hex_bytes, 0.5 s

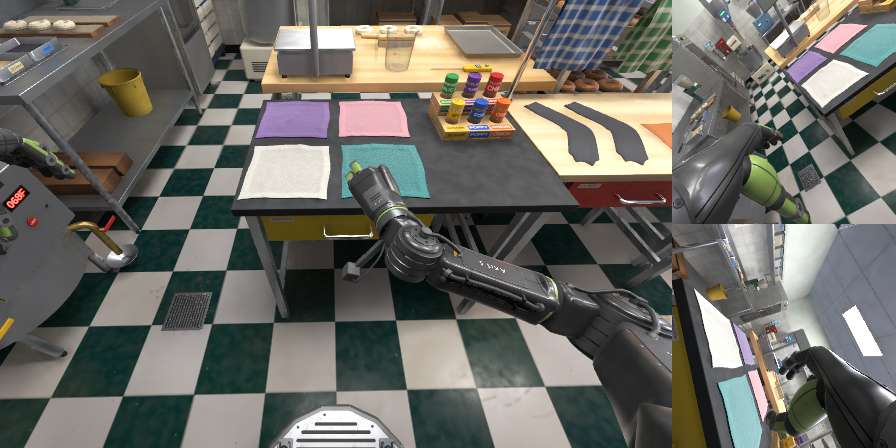R 67 410 438, 15 61 78, -59 -57 57, 55, tips 15 12 124, 23 82 126, 6 81 125, -10 40 66, -22 39 60. L -414 282 281, 0 100 0, 0 0 -100, 96, tips 15 12 123, 21 -106 124, 4 -106 125, -13 -107 122, -28 -104 102. Base. Head 0 50. Camera 1409, 0 77 64, 100 0 0

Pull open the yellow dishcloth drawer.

9904C086EC8FB29D3F6D2800800800800800800800800800800800800800800800800800800800800800000800800800800800800800800800800800800800800800800800800800800
